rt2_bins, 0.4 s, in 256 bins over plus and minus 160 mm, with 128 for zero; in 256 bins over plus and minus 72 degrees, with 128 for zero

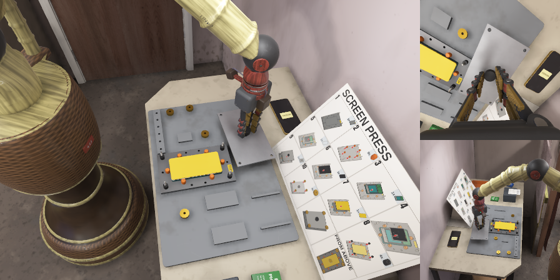R 709 108 82, 0 0 -100, 51 86 0, 28. Base. Camera 716 -440 779, -12 56 -82, 97 24 2

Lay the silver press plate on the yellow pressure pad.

0 100 98 148 128 128 167 218 128 128 128
